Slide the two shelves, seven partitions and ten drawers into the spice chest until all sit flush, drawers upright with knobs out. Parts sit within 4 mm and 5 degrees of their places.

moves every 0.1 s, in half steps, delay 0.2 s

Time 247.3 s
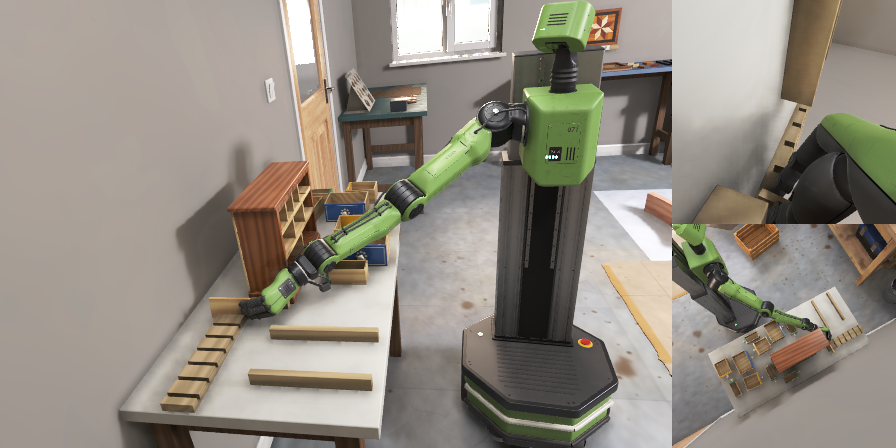C525 R424657478411542516482500402002t516534625i521551626m502549625r487548622e529617534

R499474498e501464494
R499454498e500456500
R502442499e498462507
R502442499e499462508
R500454500e500460503
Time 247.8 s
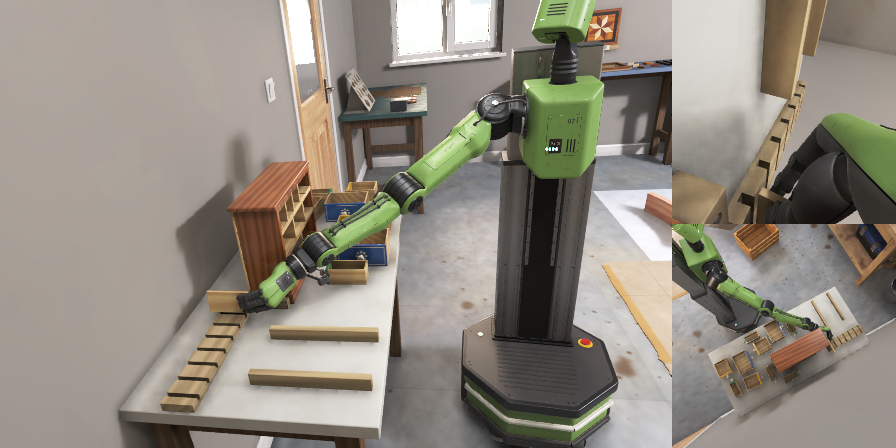C525 R424650477411542516482500402001t516534625i521551626m502549625r487548622e529611533

R500458503e500460503
R500456503e500458503
R500454503e500454500
R500460500e501452494
R500472500e501452489
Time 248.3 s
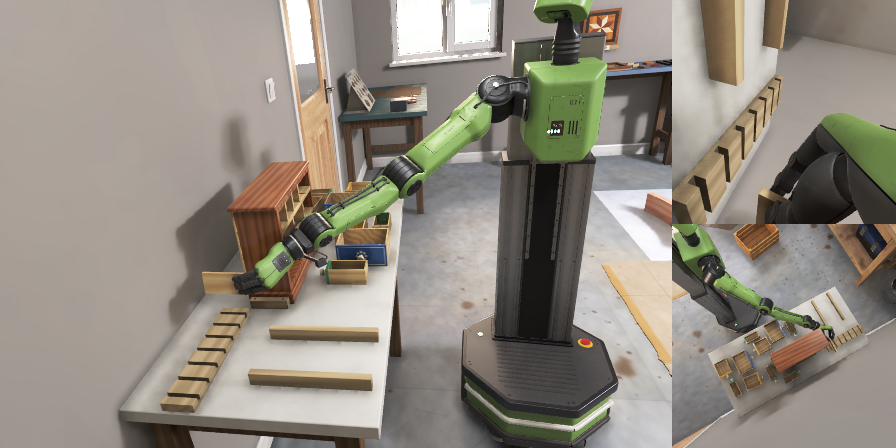C525 R424637478411542516482500402001t516534625i521551626m502549625r487548621e529600535

R500488500
hold
hold
hold
hold
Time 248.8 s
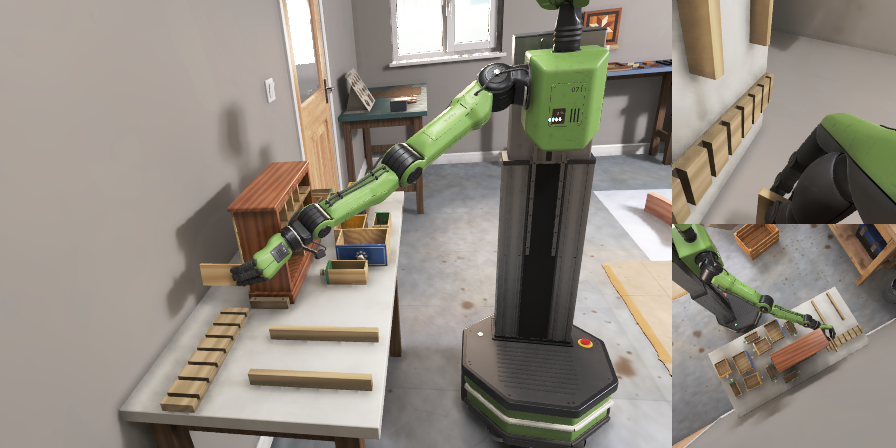C525 R424633478411542516482500402001t516534625i521551626m502549625r487548621e529592533

R515498480502496499500
R531500459503492500500
R550502437504488499500
R562502424506486498500
R576500416507484499500
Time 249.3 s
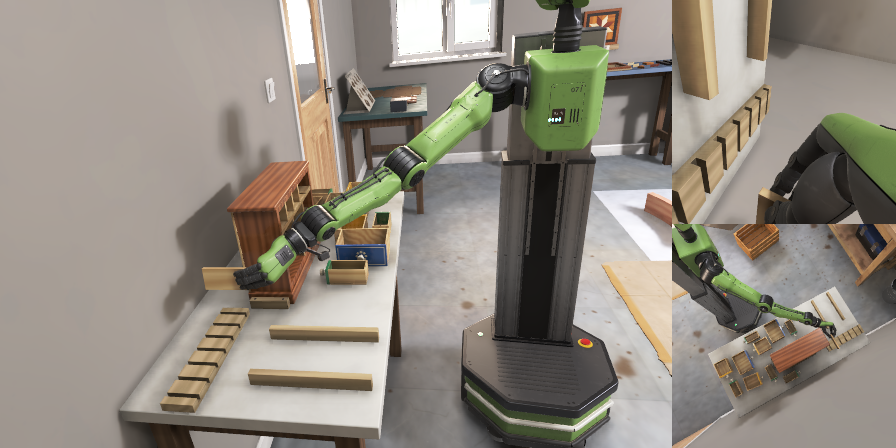C525 R428633472410542513486502401001t516534625i521551626m502549625r487548621e530593533

R585500414507482499500
R590498417506482498500
R593496421506482498500
R599494426506482498500
R603492430506482498500
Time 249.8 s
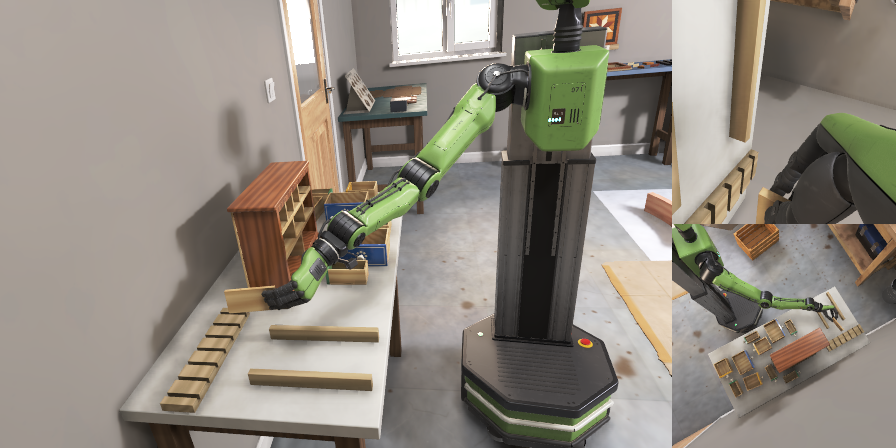C525 R450633449410543502502508400001t516534625i521551626m502549625r487548621e538601528

R605490436504482499500
R606486440504480499500
R610486448504482499500
R612482454503482497500
R614480460503482497500
